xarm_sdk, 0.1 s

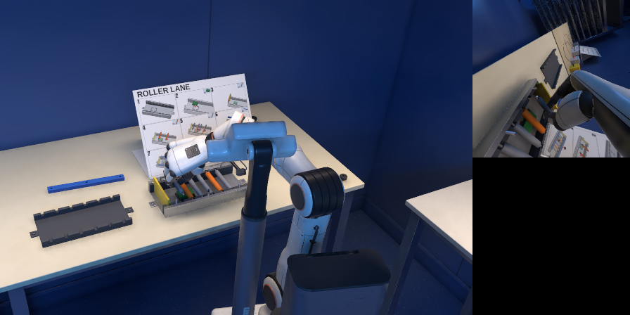R 486 264 72, 47 20 -86, -30 95 5, 1, tips 21 50 177, 23 81 178, 9 64 89, -14 61 80, -31 59 72. Base. Camera -850 386 1054, 81 -19 -55, -18 -98 7
arm.set_servo_cartesian([486.4, 264.2, 72.4, 176.6, 30.7, -164.1])
arm.set_gripper_position(4)
arm.move_thumb(21.0, 50.3, 176.6)
arm.move_index(22.9, 80.8, 178.1)
arm.move_middle(9.3, 63.9, 88.8)
arm.move_ring(-14.0, 61.3, 79.6)
arm.move_little(-31.1, 59.4, 72.4)
base.move(0.0, 0.0, 0.0)

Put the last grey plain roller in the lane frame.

arm.set_servo_cartesian([486.4, 264.0, 71.1, 177.0, 30.9, -164.2])
arm.set_gripper_position(0)
arm.move_thumb(21.9, 55.3, 175.7)
arm.move_index(23.7, 76.8, 177.2)
arm.move_middle(9.3, 63.4, 90.8)
arm.move_ring(-14.5, 60.8, 81.1)
arm.move_little(-30.3, 59.0, 72.9)
base.move(-0.1, 0.0, 0.0)
